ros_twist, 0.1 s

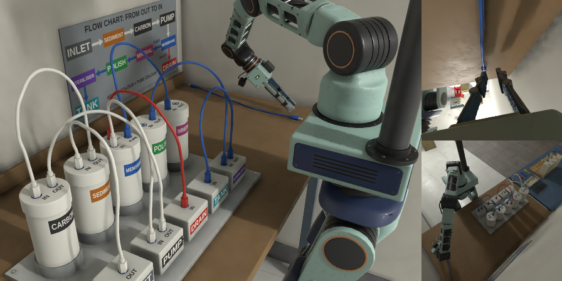R 311 -458 34, -71 -18 -68, 25 -97 -1, 26. Base. Camera -118 866 626, 43 -77 -48, -87 -49 1

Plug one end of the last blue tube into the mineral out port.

twist: {linear: {x: -0.026, y: 0.025, z: -0.004}, angular: {x: -0.01, y: 0.00, z: -0.40}}
gripper: {position: 0.022}
cmd_vel: {linear: {x: 0.000, y: 0.000}, angular: {z: 0.00}}
